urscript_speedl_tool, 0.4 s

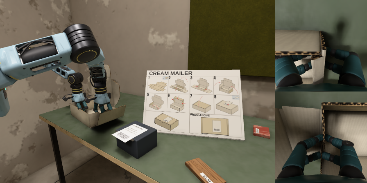R -194 339 779, 0 100 0, -69 0 72, 0, tips 19 0 128, 19 13 128, -19 7 106, -19 -6 106. L -380 374 943, -2 100 3, -69 -4 72, 5, tips 19 6 107, 19 -15 106, -19 -16 107, -19 5 107. Base. Camera 374, -1 26 97, 100 4 0

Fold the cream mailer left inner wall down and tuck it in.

speedl(in_tool([0.002, 0.000, -0.001, 0.00, 0.00, 0.00]), a=5) # right
rq_move(255) # right
set_thumb([0.000, 0.000, 0.000]) # right
set_index([0.000, 0.000, 0.000]) # right
set_middle([0.000, 0.000, 0.000]) # right
set_ring([0.000, 0.000, 0.000]) # right
speedl(in_tool([0.003, -0.002, 0.036, -0.01, 0.00, 0.01]), a=5) # left
rq_move(255) # left
set_thumb([0.000, 0.000, 0.000]) # left
set_index([0.000, 0.000, 0.000]) # left
set_middle([0.000, 0.000, 0.000]) # left
set_ring([0.000, 0.000, 0.000]) # left
set_base([0.000, 0.000, 0.000])
